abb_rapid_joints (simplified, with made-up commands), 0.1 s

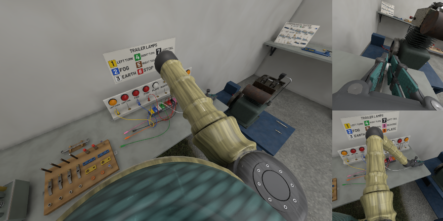R joints 98 2 -39 98 -112 -32 11, 623 -784 36, 10 -93 -34, -99 -11 1, 11. Torso joints 699. Base. Head -26 49. Camera 121 -36 745, 59 -29 -76, -44 -90 0
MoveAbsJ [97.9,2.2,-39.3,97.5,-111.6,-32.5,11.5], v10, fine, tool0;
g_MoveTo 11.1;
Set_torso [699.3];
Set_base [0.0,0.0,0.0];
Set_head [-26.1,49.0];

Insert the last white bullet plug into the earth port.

MoveAbsJ [101.2,1.3,-38.7,99.5,-109.9,-32.1,11.4], v150, fine, tool0;
g_MoveTo 0.2;
Set_torso [701.1];
Set_head [-25.9,49.0];
